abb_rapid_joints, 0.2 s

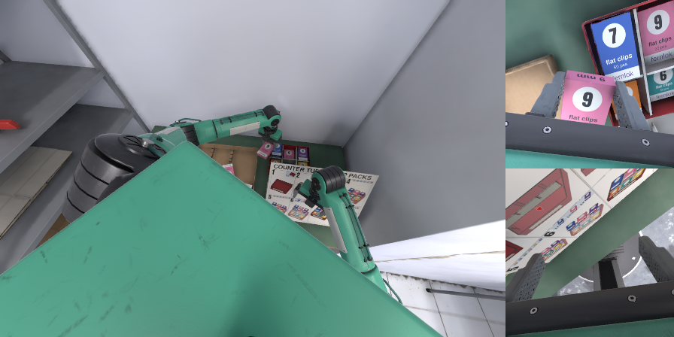R joints 24 5 -53 106 24 -115 60, 424 24 1010, 0 0 -100, 0 -100 0, 110. L joints 35 42 -47 82 50 -80 32, 618 355 944, 10 0 -100, 8 -100 0, 56. Torso joints 882. Base. Camera 108 47 1657, 40 33 -85, 64 -77 0
T_ROB_R: MoveAbsJ [23.6,5.2,-52.5,106.0,23.9,-115.0,59.9], vmax, fine, tool0;
T_ROB_R: g_MoveTo 110.0;
T_ROB_L: MoveAbsJ [34.9,41.5,-46.5,82.3,49.5,-80.2,31.8], vmax, fine, tool0;
T_ROB_L: g_MoveTo 56.0;
Set_torso [881.7];
Set_base [0.0,0.0,0.0];

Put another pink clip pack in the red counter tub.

T_ROB_L: MoveAbsJ [40.1,33.3,-47.2,73.7,44.3,-81.5,43.9], vmax, fine, tool0;
T_ROB_L: g_MoveTo 46.2;
Set_base [0.0,0.1,0.0];
